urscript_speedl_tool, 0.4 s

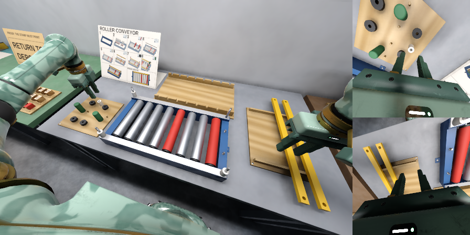R 321 315 136, 0 100 0, -95 0 30, 33. L -410 388 461, 1 100 0, -4 0 100, 33. Base. Head 17 52. Camera 470, 0 79 62, 100 0 0

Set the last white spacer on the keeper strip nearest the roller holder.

speedl(in_tool([0.000, 0.000, 0.000, 0.00, 0.00, 0.00]), a=5) # right
rq_move(178) # right
speedl(in_tool([0.000, 0.003, 0.003, 0.00, 0.00, 0.00]), a=5) # left
rq_move(179) # left
set_base([0.000, 0.000, 0.000])
set_head([0.00, 0.00])
